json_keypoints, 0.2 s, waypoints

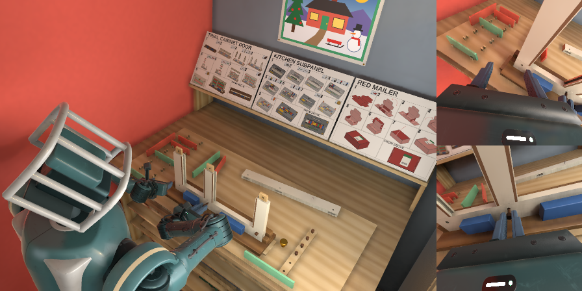R 551 45 70, 97 1 -24, 1 -100 0, 11. L 496 223 137, 77 35 -53, 41 -91 0, 66. Base. Camera -205 -617 1154, 63 49 -61, 63 -77 3
{"right": {"points": [434.1, 43.0, 98.4, 550.4, 60.2, 70.0, 550.8, 28.8, 70.0]}, "left": {"points": [403.4, 180.4, 200.8, 513.6, 183.3, 136.8, 477.9, 261.8, 137.0]}, "base": [0.0, 0.0, 0.000]}

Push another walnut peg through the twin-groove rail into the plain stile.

{"right": {"points": [437.6, 42.8, 98.5, 554.0, 54.3, 69.9, 554.3, 34.3, 69.9]}, "left": {"points": [403.3, 180.3, 200.9, 513.6, 183.2, 137.0, 477.9, 261.7, 137.1]}, "base": [0.1, -0.1, 0.000]}
